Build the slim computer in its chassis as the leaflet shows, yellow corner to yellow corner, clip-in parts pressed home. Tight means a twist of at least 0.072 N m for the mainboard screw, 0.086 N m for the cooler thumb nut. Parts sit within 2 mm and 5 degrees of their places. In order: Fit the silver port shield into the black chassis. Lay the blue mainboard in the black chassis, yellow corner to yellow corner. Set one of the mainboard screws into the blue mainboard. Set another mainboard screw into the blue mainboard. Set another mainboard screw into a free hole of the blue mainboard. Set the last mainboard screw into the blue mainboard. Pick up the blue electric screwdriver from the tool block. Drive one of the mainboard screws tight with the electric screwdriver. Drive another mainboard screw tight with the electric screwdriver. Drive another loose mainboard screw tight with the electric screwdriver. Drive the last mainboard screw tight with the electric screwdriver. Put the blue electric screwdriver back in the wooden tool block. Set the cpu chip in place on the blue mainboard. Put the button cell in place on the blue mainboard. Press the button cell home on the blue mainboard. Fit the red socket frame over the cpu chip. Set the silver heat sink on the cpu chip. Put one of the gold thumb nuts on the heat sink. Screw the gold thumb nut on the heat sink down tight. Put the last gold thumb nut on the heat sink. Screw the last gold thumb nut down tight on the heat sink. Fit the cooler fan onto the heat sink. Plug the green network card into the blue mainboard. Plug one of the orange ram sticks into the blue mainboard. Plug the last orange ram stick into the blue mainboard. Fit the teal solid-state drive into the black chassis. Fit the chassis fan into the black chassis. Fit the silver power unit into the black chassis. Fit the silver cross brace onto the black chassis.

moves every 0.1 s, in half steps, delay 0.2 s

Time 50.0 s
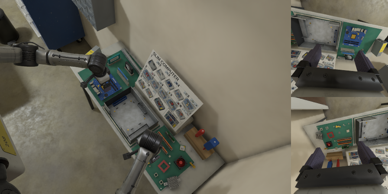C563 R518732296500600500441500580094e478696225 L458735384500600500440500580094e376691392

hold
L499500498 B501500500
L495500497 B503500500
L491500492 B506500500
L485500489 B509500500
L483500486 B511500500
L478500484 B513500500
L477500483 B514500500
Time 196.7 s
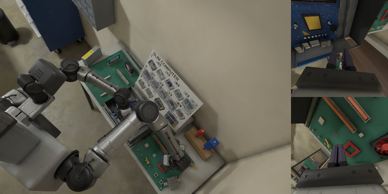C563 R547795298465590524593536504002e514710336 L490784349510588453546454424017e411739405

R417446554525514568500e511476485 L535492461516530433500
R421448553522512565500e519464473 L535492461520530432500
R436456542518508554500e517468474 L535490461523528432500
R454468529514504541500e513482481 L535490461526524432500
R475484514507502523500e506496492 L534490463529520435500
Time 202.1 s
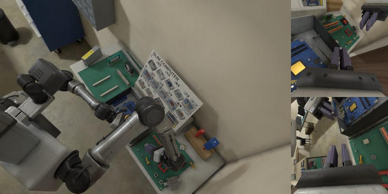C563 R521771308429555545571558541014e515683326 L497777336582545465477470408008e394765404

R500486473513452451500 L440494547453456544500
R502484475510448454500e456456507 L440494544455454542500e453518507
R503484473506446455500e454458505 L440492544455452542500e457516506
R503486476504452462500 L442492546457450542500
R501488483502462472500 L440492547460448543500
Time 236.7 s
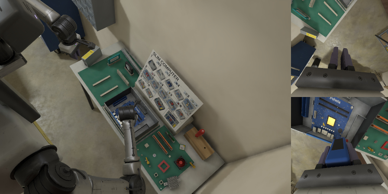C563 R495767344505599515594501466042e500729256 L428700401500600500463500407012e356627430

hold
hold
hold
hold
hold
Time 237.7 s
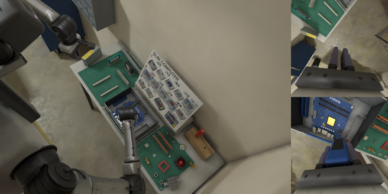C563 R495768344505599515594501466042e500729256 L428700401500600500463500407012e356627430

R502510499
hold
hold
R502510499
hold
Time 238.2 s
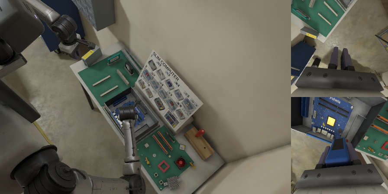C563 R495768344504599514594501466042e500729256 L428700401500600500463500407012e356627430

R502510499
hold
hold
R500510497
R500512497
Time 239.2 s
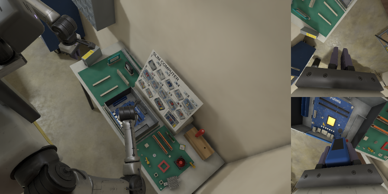C563 R495768344504599515594501467042e501729256 L428700400500600500463500407012e356627430

hold
hold
R502506499500494497500
R502500499500484497500
R502498499500486497500
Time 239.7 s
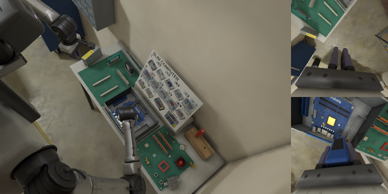C563 R495768344504599515595501468042e501729256 L428700401500600500463500407012e356627430

R502496499
R503490500497498497500
R503488500
R503488500
R498490501
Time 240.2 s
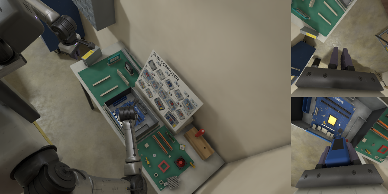C563 R495767344504599515597500476042e502728256 L428700400500600500463500407012e356627430

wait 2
R500498500
hold
R501496502
R508482506
R520470514500502500500e522482516
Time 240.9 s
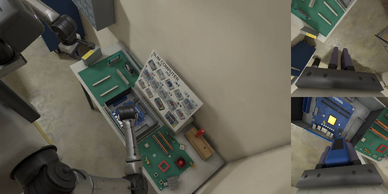C563 R495766344505599514597499476042e503727257 L428700400500600500463500407012e356627430

R546472534500506500500e535470531
R570486550500508500500
R584492563500510500500
R582494564502510499500
R577496561502508499500
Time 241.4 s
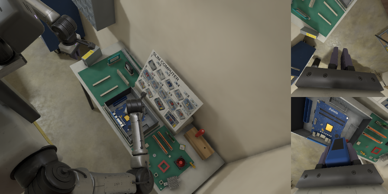C563 R504761351505599514596499473042e508722263 L428700400500600500463500407012e356627430

R567502550500506500500
R542516530501504502500
R515528511
R500526500
R499516498
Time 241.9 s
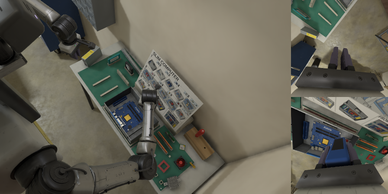C563 R522763364505599514594500466042e511717276 L428700401500600500463500407012e356627430

R503508500
R500506500
R499504498
R500504500
hold
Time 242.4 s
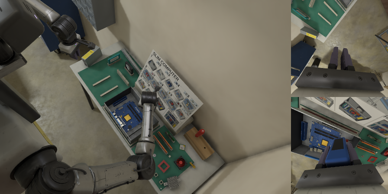C563 R521767364505599514594500466042e510718277 L428700400500600500463500407012e356627430

hold
R500502500500500497500
hold
R502502499
hold
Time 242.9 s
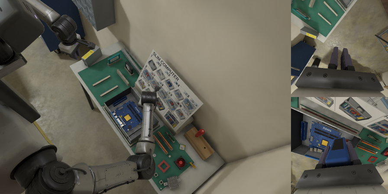C563 R521767364505599514594500466042e509718277 L428700400500600500463500407012e356627430

R500506500
R500508500
R500510500
hold
hold
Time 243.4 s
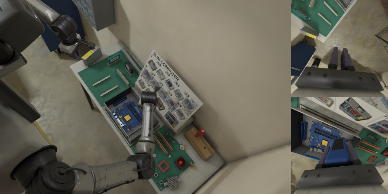C563 R521767365505599514594500466042e509718277 L428700401500600500463500407012e356627430

hold
hold
hold
hold
hold
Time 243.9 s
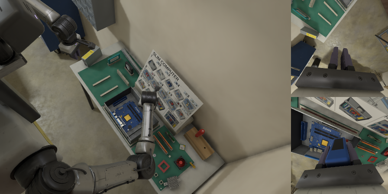C563 R521767365505599514594500466042e509718277 L428700401500600500463500407012e356627430

hold
hold
R500510500
hold
hold
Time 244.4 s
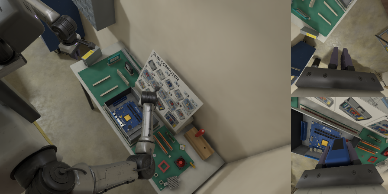C563 R521767365505599514594500466042e509718277 L428700401500600500463500407012e356627430

hold
hold
hold
hold
hold
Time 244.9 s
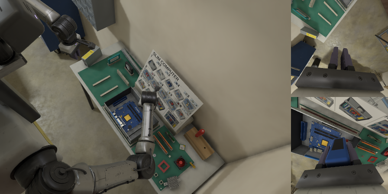C563 R521767365505599514594500466042e509718277 L428700401500600500463500407012e356627430

hold
hold
hold
R500510500
hold
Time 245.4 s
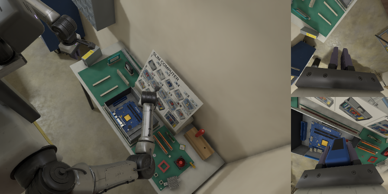C563 R521768365505599514594500466042e509718277 L428700401500600500463500407012e356627430

hold
hold
hold
hold
hold
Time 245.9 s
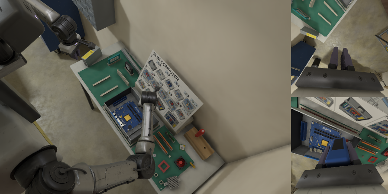C563 R521768365505599514594500466042e509718277 L428700401500600500463500407012e356627430

hold
hold
hold
hold
R500508500
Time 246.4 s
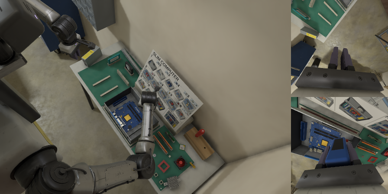C563 R521768365505599514594500466042e509718277 L428700401500600500463500407012e356627430

hold
hold
hold
hold
hold
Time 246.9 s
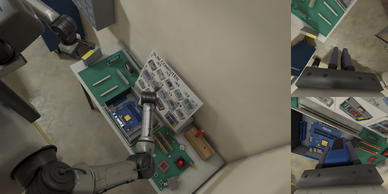C563 R521768365505599514594500467042e509718277 L428700401500600500463500407012e356627430

R500510500
hold
hold
hold
hold
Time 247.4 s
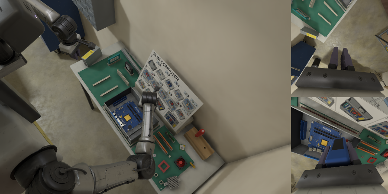C563 R521768365504599514595500468042e509718277 L428700400500600500463500407012e356627430

hold
R500506500502494499500
R498500501502484499500
R498498501502486499500e513488497
R500494500
R500490500502498499500
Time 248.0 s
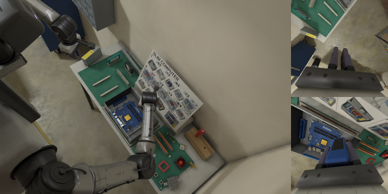C563 R521768365504599514596500471042e510718277 L428700401500600500463500407012e356627430

R500488500
R501488502
R501490502
hold
R500496500
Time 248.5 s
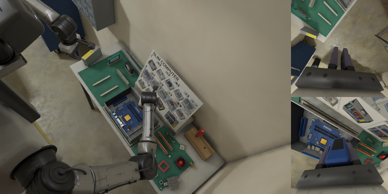C563 R521767364504599515597499476042e512716276 L428700400500600500463500407012e356627430

hold
hold
R494482511
R483470526500502500500
R461472555500506500500
R442486577500508500500
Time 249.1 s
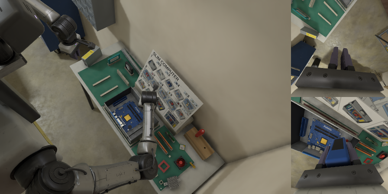C563 R521766365504599515597499476042e512716277 L428700400500600500463500407012e356627430

R428494591500508500500
R428494591500508500500
R433494587500510500500
R441498578500508500500
R462514551500506500500
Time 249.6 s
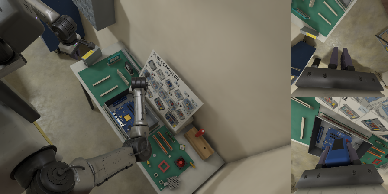C563 R508761382505599514596499471042e504715296 L428700400500600500463500407012e357627430

R483528523
R497528503
R500518500
R503510500
R502506499
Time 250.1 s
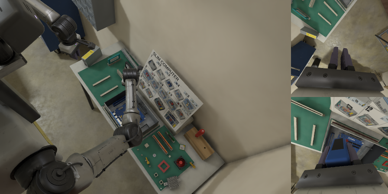C563 R497765395506599514594499466042e495714308 L428700400500600500463500407012e357627430

R500504500
hold
hold
hold
R500508500
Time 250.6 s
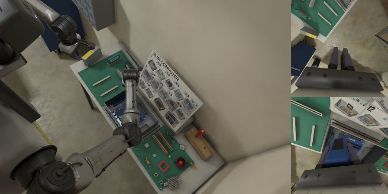C563 R497767396505599514594500466042e495714308 L428700401500600500463500407012e356627430

R500510500
R500512500
hold
hold
hold
hold
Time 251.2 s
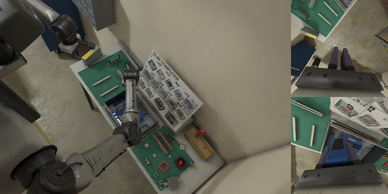C563 R498767396505599513594500466042e495713308 L428700401500600500463500407012e356627430

hold
R500512497
hold
hold
hold
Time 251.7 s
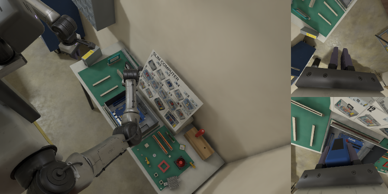C563 R497767396505599513594500466042e495714308 L428700401500600500463500407012e356627430

hold
hold
hold
R500512500
hold
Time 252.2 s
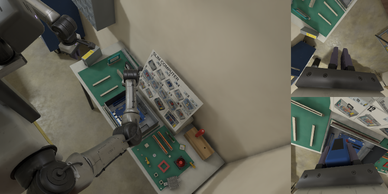C563 R498767396505599513594500466042e495714308 L428700401500600500463500407012e356627430

hold
hold
hold
hold
hold
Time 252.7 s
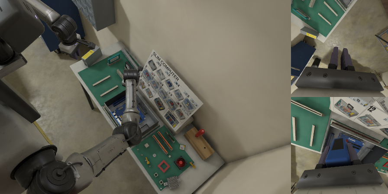C563 R498768396505599513594500466042e494714308 L428700401500600500463500407012e356627430

hold
hold
hold
hold
hold
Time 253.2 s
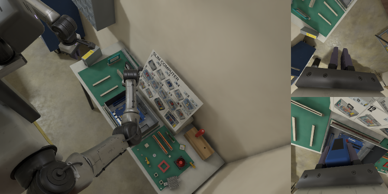C563 R498768396505599513594500466042e494714308 L428700401500600500463500407012e356627430

hold
R500510500
hold
hold
hold
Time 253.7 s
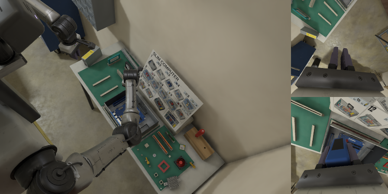C563 R498768396505599513594500466042e494714308 L428700401500600500463500407012e356627430

hold
R499510498
hold
hold
hold
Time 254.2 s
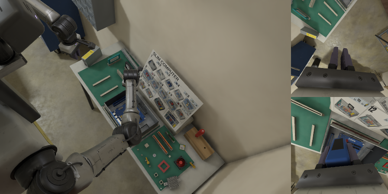C563 R498768396505599513594500467042e494714308 L428700401500600500463500407012e356627430

R500510500
hold
hold
R500506500502492499500
R499500498502482499500
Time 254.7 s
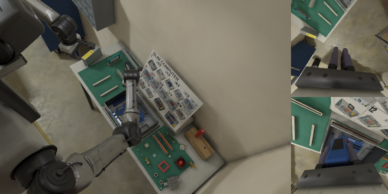C563 R498768396505599513595500468042e494714308 L428700401500600500463500407012e356627430

R499498498502486499500
R500496500502494499500
R501492502
R501486502
R501486502
